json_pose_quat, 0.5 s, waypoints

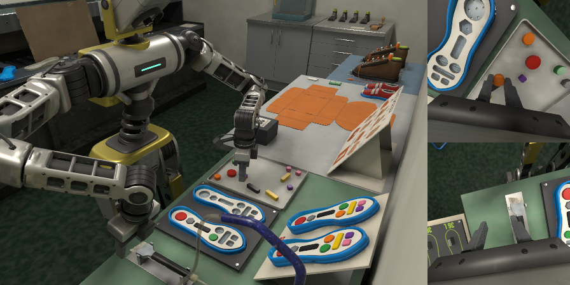R 326 -306 926, -29 -3 -96, -8 100 0, 50. L 341 150 865, 0 1 -100, -46 89 1, 24. Base. Camera 806 -603 1512, -53 68 -51, 79 61 -1
{"right": {"position": [0.326, -0.306, 0.926], "rotation": [0.149, 0.039, -0.988, 0.008], "gripper": 0.050}, "left": {"position": [0.341, 0.150, 0.865], "rotation": [0.000, -0.237, 0.971, 0.003], "gripper": 0.024}, "base": [0.000, 0.000, 0.000]}

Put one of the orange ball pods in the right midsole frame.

{"right": {"position": [0.326, -0.305, 0.926]}, "left": {"position": [0.392, -0.019, 0.863], "rotation": [0.001, -0.237, 0.971, 0.001], "gripper": 0.018}}
